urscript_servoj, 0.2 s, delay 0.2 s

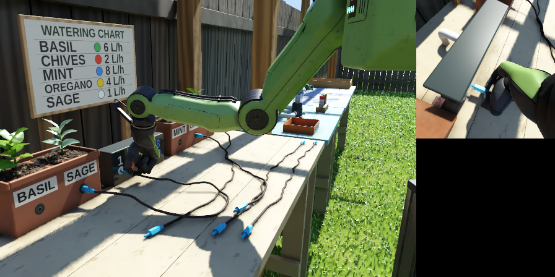R joints 27 14 72 -92 114, 577 -304 28, 38 34 -86, -34 -82 -47, 0, tips 16 37 105, 19 56 107, 7 45 63, -10 43 56. Torso joints 814. Base. Camera 308 523 370, 7 -96 -26, -100 -7 0
servoj([0.4654, 0.2394, 1.2525, -1.6080, 1.9839])
rq_move(255)
set_thumb([0.016, 0.037, 0.105])
set_index([0.019, 0.056, 0.107])
set_middle([0.007, 0.045, 0.063])
set_ring([-0.010, 0.043, 0.056])
set_torso([0.814])
set_base([0.000, 0.000, 0.0000])

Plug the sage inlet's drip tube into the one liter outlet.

servoj([0.5199, 0.2413, 1.1638, -1.5656, 1.9694])
set_thumb([0.018, 0.042, 0.103])
set_index([0.020, 0.050, 0.104])
set_base([0.000, 0.000, 0.0002])
